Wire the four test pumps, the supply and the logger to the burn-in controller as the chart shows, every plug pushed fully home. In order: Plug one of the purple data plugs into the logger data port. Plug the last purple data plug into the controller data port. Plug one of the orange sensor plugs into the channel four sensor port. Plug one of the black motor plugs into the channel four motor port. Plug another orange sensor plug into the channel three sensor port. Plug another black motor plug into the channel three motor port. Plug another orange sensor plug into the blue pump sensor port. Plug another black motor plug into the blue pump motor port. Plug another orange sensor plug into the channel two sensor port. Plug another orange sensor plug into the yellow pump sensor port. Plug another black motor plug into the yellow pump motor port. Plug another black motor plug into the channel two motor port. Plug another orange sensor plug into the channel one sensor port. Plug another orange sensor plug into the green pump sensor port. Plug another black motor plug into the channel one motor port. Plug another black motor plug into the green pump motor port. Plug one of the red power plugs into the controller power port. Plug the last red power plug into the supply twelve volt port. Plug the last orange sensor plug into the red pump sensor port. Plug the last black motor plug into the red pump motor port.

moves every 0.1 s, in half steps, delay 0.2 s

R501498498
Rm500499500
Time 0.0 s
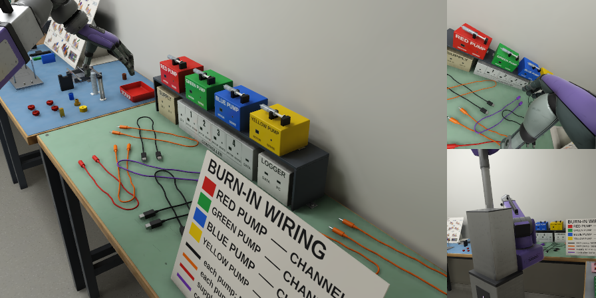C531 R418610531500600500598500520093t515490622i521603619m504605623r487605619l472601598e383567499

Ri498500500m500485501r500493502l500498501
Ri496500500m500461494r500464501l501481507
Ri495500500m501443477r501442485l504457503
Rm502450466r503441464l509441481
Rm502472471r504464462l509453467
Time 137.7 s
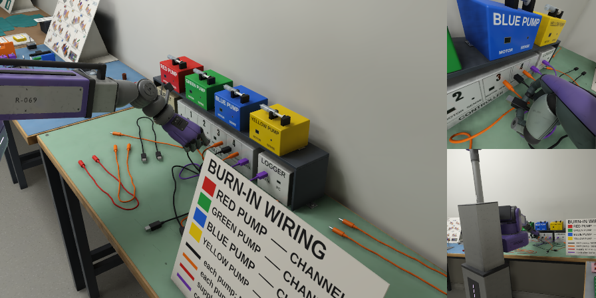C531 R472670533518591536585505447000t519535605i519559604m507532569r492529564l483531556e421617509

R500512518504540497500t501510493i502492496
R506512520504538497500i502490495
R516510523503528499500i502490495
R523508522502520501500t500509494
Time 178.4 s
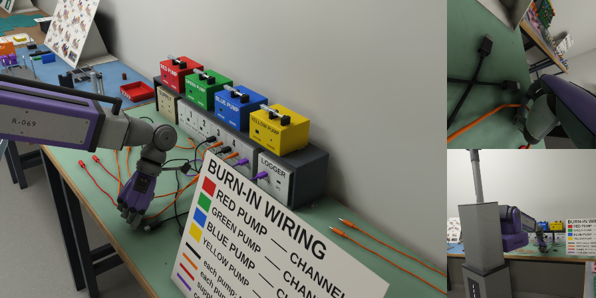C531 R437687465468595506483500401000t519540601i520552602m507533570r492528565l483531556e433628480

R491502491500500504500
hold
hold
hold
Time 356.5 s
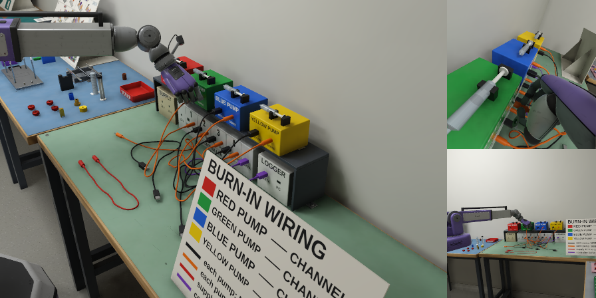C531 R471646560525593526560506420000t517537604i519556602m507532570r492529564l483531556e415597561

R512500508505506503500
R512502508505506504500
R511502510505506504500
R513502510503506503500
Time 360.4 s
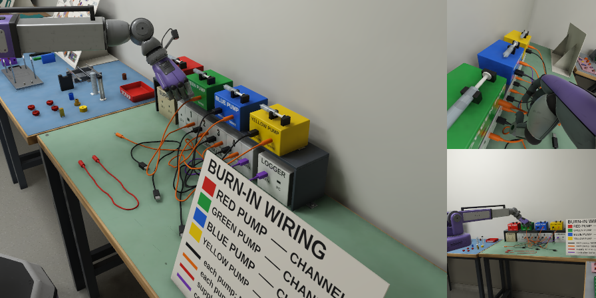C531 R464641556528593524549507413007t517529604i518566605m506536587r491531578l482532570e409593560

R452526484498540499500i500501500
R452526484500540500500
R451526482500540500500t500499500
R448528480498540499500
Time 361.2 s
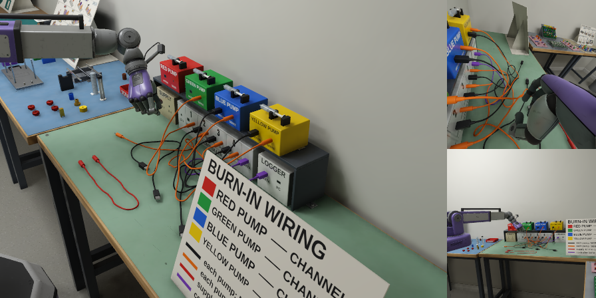C531 R444651548538592504497506400009t517528604i518568605m506536587r491531578l482532570e399601565

R457534478498540499500
R464534479498540499500
R468536479498540499500
R473534478497538501500
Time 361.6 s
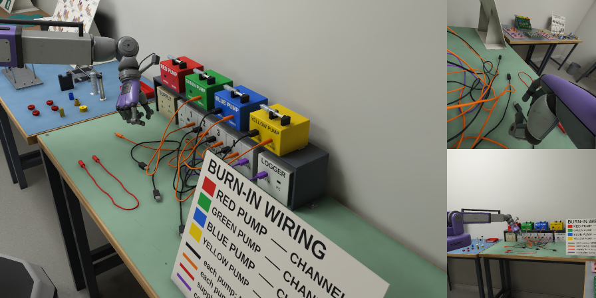C531 R434658542538592492467505406009t517527604i518568605m506536587r491531578l482532570e397609566

R474536479497538501500
R478542481498538499500
R481544484500536500500
R486544487500528500500
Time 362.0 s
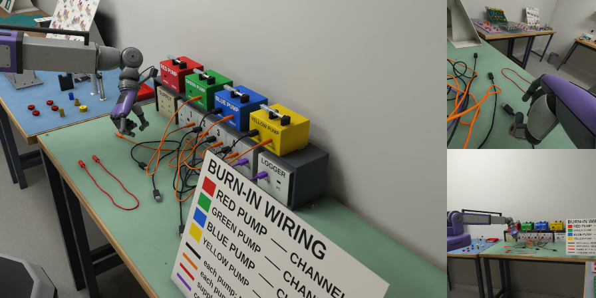C531 R429665539536592481446504416009t518527604i518568605m506536587r491531578l482532570e400614565

R491538491499516502500
R495524496
R496510498500502500500
hold
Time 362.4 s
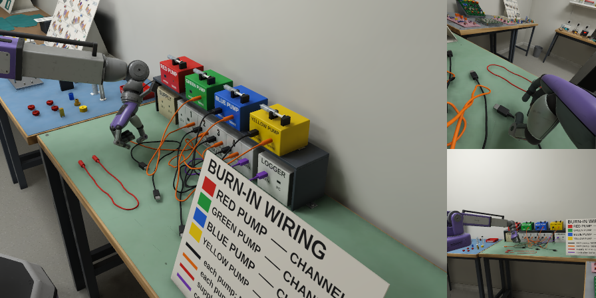C531 R426673536532591474431504428009t518527604i518568605m506536587r491531578l482532570e404622564

hold
hold
R511514485499504502500
R523530473498506504500
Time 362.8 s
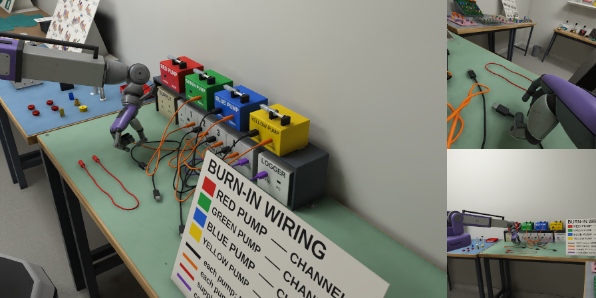C531 R426675536531591474430503428009t518527604i518568605m506536587r491531578l482532570e404623564

R530546470497506503500
R526552472497506503500
R515548483
R506536492
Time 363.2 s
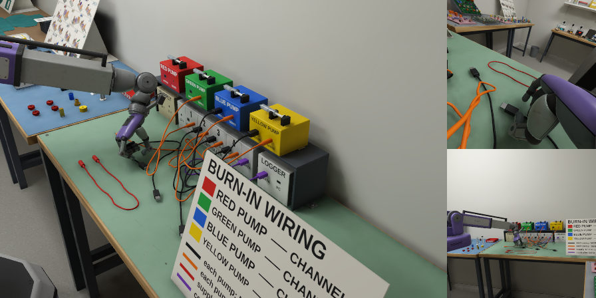C531 R430682532529591471428501431009t517527604i518568605m506536587r491531578l482532570e409628561

R499520497
hold
Rt500503501i500498501
Rt500505501i500497501
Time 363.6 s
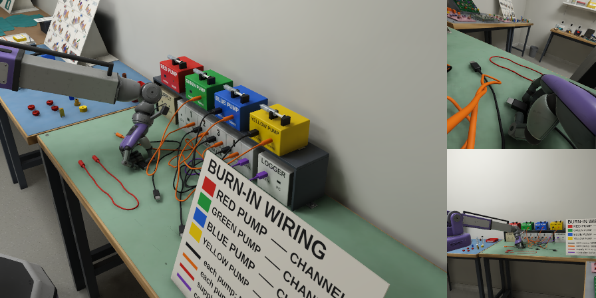C531 R432687530528591470427500432009t518527603i518567604m506536587r491531578l482532570e413635560

hold
Rt499504500i500496500
Rt499503500i500496500
Ri500496500
Rt499503500i500496500
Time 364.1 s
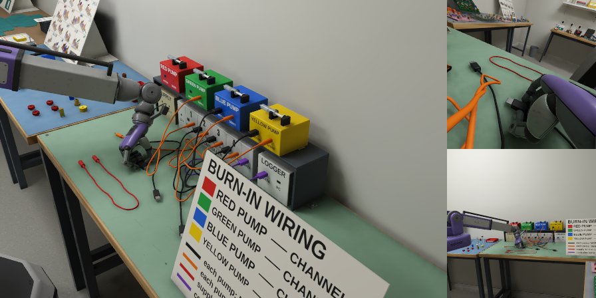C531 R431687530528591470427500432005t519531604i519564604m506536587r491531578l482532570e413635560

Rt499503500i500496500
Rt499501500i500500501
Rt499504498i501497498m500499498r500500498l501500499
Rt500508496i502492496m500498496r500499496l501499497
Rt500511495i502489494m500498496l502499496
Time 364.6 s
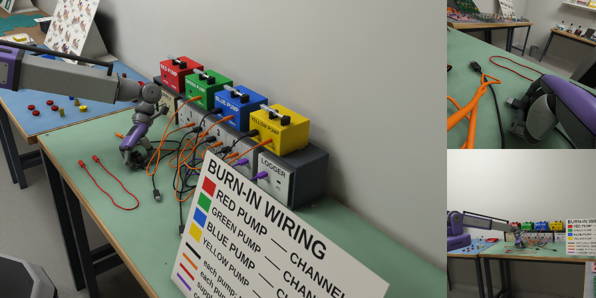C531 R432687530528591470427500432001t519532604i519560604m506536587r491531578l482532570e413635560

Rm500498496r500499496l502499496
Rt499511495i501489494m500498496r500499496l502500496
Rt500511495m500499496r500499496l501499496
Rm500499496r500499496l501499496
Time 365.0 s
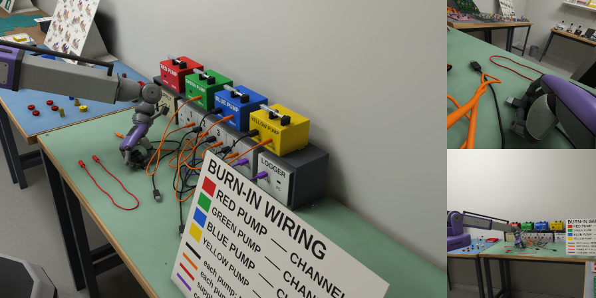C531 R432687530528591470427500432000t519534603i519560603m506534582r492530574l483531565e413635560

Rm500499496r500499496l500500496
Rm500499496r500499496
Rm500499496r500499496
R497502497t500513493i503487493m500499496r500500496l500501498
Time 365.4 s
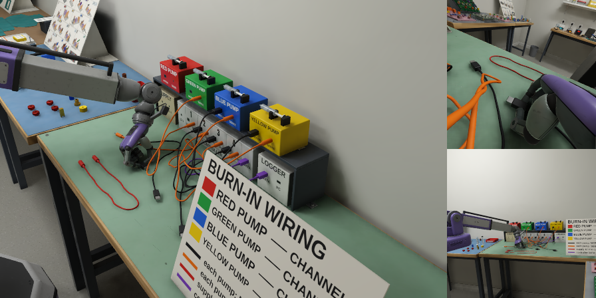C531 R432687530528591470427500432000t519534603i519560603m506532576r492529569l483530559e413635560

R498486499500496500500t501517490i504483489m500500497
R497468503500492500500t501518489m500500497r500500497
R493456515500482500500r500500497
R489460524502472501500t500513492i502488493m500500497r500500497l501500499
R488466530503464499500t500509495i502491496r500500497
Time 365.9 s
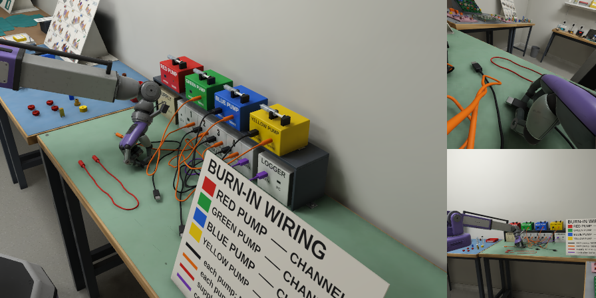C531 R432685531529591471429500430000t519534604i519559603m507532572r492528566l483531557e411633560

R488470530501460498500
R490474531501460498500t502509494m500501500l500500501
R494478532501460498500
R498482532503460499500
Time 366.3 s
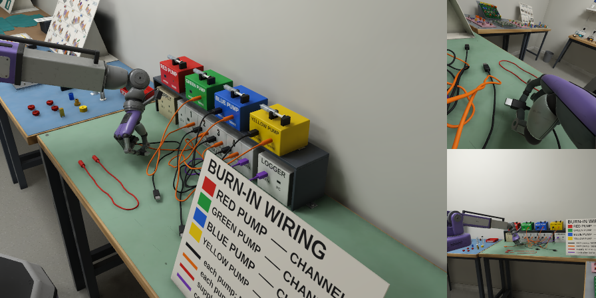C531 R430678536534592479446501416000t517535605i521560604m507532569r492528564l483531555e402626564

R500486533501460498500
R502488534501462498500
R503490532503462499500
R505490533503460497500
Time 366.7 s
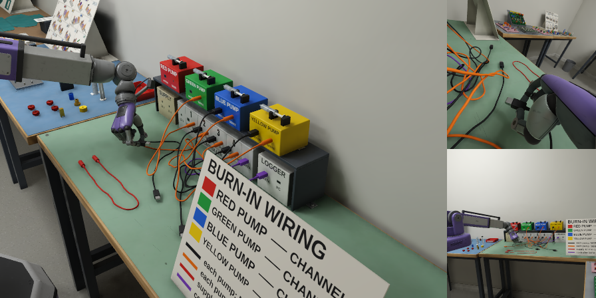C531 R430675544539591490471502404000t518535604i520560605m507533570r492528564l483531556e392623568

R506490534503460497500t501510494i501489494
R508492535503460499500
R511494534503460499500t502512493i502487492
R513494533503460497500t501510494i501489494
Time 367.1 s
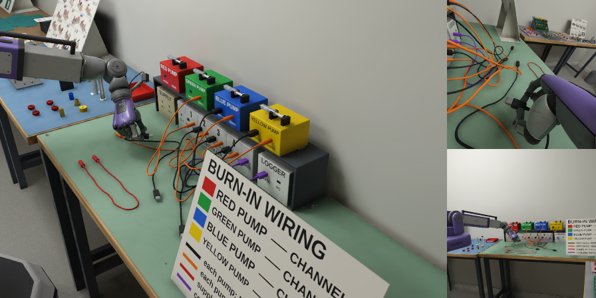C531 R431673551541591502497503400000t518535604i520560604m507533570r492528564l483531556e385621569

R517494534503460497500t502512493i503488493
R523496535503462499500t502514491i503486491
R531498534503462499500t502516490i502484489
R544502534503464497500t502518488i500482487
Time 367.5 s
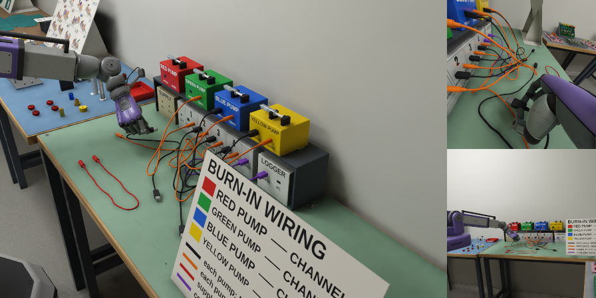C531 R434672559539591515525505403000t519535604i520560604m507533570r492528564l483531556e381620568

R554504532503468497500t503520487i503481487
R559506530503474499500i503482488
R558506527503480499500
R549504523503486499500t502520486
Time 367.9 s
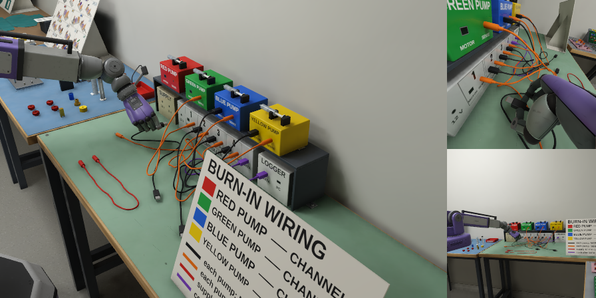C531 R442673566535590525547506412000t519535604i519559604m507533570r492528564l483531556e385620568

R540502519503490499500
R523500508t501518488i503484490
R508498502t501514491i502488493l501500500
Rt501509494i501492496
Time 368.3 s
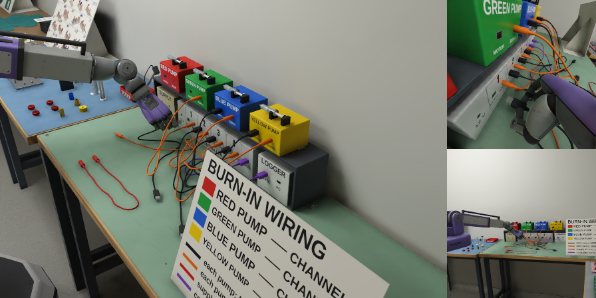C531 R453674572532590530557507418000t519535605i519559604m507533570r492528564l483531556e395622569

hold
Rl500500501
hold
hold
